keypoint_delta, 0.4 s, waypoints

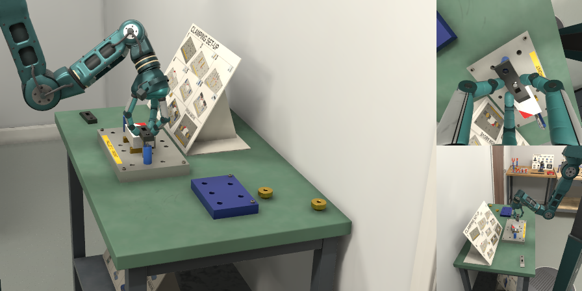R -155 678 1733, -5 100 -3, -77 -2 64, 28, tips 0 -18 149, 26 15 153, -16 9 149. Base. Camera 787, 1 38 92, 100 -3 0

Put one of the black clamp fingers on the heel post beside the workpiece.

R500513499488499510512499491t500502499i479489490m509498496 B500500500
